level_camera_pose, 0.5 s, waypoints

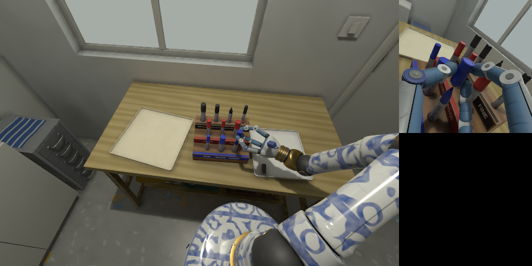R 166 573 439, -84 -1 54, 54 0 84, 23, tips 0 -22 147, 15 9 146, -16 10 146. Base. Camera 751, 0 79 61, 100 0 0
R542643360416499554554500584023t500500500i500500500m500500500 B500500500

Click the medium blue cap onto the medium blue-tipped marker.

R542649360416500554554500584008t500505498i499496499m500497499
